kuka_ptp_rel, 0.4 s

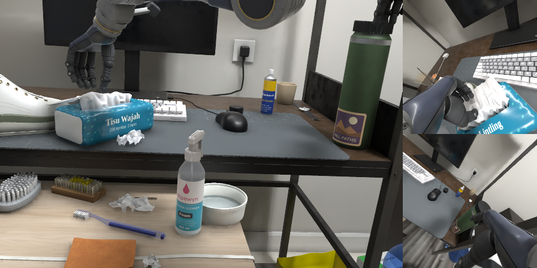R joints -94 36 45 112 -52 -100 21, 357 60 1042, 0 0 -100, 100 0 0, 96, tips 15 -12 123, 21 106 124, 4 106 125, -13 107 122, -28 104 102. L joints 36 47 20 42 -13 -50 -2, 532 631 861, 0 -1 -100, -67 -74 1, 25, tips 15 -27 124, 21 -67 125, 4 -67 125, -12 -68 122, -28 -70 109. Torso joints 660. Camera -355 476 1029, 95 -10 -30, -8 -99 7

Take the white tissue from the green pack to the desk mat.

L: PTP_REL {A1 0.55, A2 0.09, A3 -0.10, A4 -3.66, A5 -0.32, A6 3.44, A7 0.51}
L: GRIP(25.4)
